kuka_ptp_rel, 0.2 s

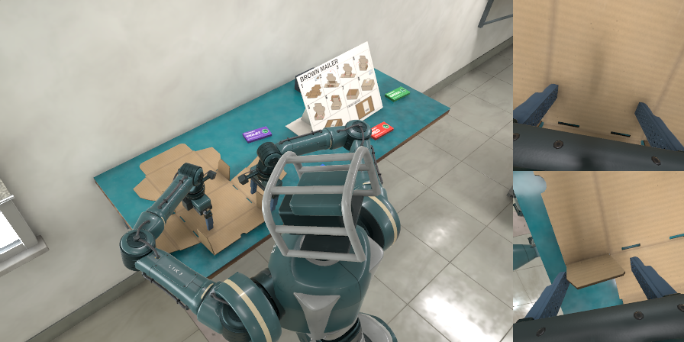R joints 97 44 -90 117 95 -88 -17, 397 -133 57, 5 6 -100, 100 2 5, 87. L joints 94 21 -96 84 96 -84 -27, 502 59 15, 0 -4 -100, -100 -2 0, 109. Torso joints 248. Base. Camera -300 463 1128, 54 -44 -71, -63 -78 0

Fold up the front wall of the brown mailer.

R: PTP_REL {A1 1.18, A2 -1.39, A3 1.20, A4 -3.98, A5 1.67, A6 -1.76, A7 -2.40}
R: GRIP(86.0)
L: GRIP(109.8)
